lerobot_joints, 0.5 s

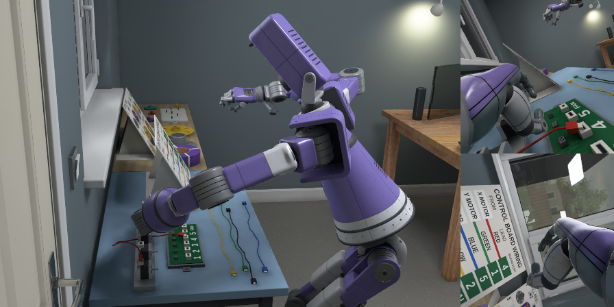R joints 89 116 -69 125 44 2 11, 469 -425 337, 77 -23 -59, 57 67 48, 13, tips 17 27 106, 17 67 108, 7 43 75, -10 40 66. L joints 104 42 -113 70 7 51 70, 529 87 73, -6 -61 -79, -26 77 -58, 13, tips 17 -27 107, 18 -67 108, 7 -44 74, -10 -40 66. Torso joints 402. Base. Camera 0 1576 843, 20 -92 -32, -97 -22 3
{"right_j1.pos": 88.9, "right_j2.pos": 115.6, "right_j3.pos": -68.8, "right_j4.pos": 125.0, "right_j5.pos": 44.3, "right_j6.pos": 2.3, "right_j7.pos": 11.1, "right_grip.pos": 14, "right_thumb_x.pos": 17.4, "right_thumb_y.pos": 26.8, "right_thumb_z.pos": 106.3, "right_index_x.pos": 17.3, "right_index_y.pos": 66.9, "right_index_z.pos": 107.5, "right_middle_x.pos": 6.5, "right_middle_y.pos": 43.0, "right_middle_z.pos": 74.5, "right_ring_x.pos": -10.0, "right_ring_y.pos": 40.4, "right_ring_z.pos": 65.9, "left_j1.pos": 103.6, "left_j2.pos": 42.1, "left_j3.pos": -113.3, "left_j4.pos": 69.8, "left_j5.pos": 7.4, "left_j6.pos": 51.1, "left_j7.pos": 70.4, "left_grip.pos": 14, "left_thumb_x.pos": 17.4, "left_thumb_y.pos": -27.1, "left_thumb_z.pos": 106.8, "left_index_x.pos": 17.8, "left_index_y.pos": -67.0, "left_index_z.pos": 108.0, "left_middle_x.pos": 6.6, "left_middle_y.pos": -43.9, "left_middle_z.pos": 73.7, "left_ring_x.pos": -9.8, "left_ring_y.pos": -40.0, "left_ring_z.pos": 65.7, "t1.pos": 402.0, "forward.pos": 0.0, "left.pos": 0.0, "turn_left.pos": 0.0}

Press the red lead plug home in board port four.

{"right_j1.pos": 88.8, "right_j2.pos": 115.6, "right_j3.pos": -68.8, "right_j4.pos": 124.9, "right_j5.pos": 44.4, "right_j6.pos": 2.4, "right_j7.pos": 11.1, "right_grip.pos": 14, "right_thumb_x.pos": 17.4, "right_thumb_y.pos": 26.9, "right_thumb_z.pos": 106.3, "right_index_x.pos": 17.0, "right_index_y.pos": 66.7, "right_index_z.pos": 107.5, "right_middle_x.pos": 6.5, "right_middle_y.pos": 43.1, "right_middle_z.pos": 74.7, "right_ring_x.pos": -10.0, "right_ring_y.pos": 40.4, "right_ring_z.pos": 65.3, "left_j1.pos": 112.0, "left_j2.pos": 33.1, "left_j3.pos": -126.0, "left_j4.pos": 61.6, "left_j5.pos": -0.6, "left_j6.pos": 59.3, "left_j7.pos": 91.7, "left_grip.pos": 14, "left_thumb_x.pos": 17.4, "left_thumb_y.pos": -27.0, "left_thumb_z.pos": 106.8, "left_index_x.pos": 17.8, "left_index_y.pos": -67.1, "left_index_z.pos": 107.9, "left_middle_x.pos": 6.6, "left_middle_y.pos": -44.0, "left_middle_z.pos": 73.4, "left_ring_x.pos": -10.0, "left_ring_y.pos": -40.1, "left_ring_z.pos": 65.4, "t1.pos": 402.0, "forward.pos": 0.0, "left.pos": 0.0, "turn_left.pos": 0.0}
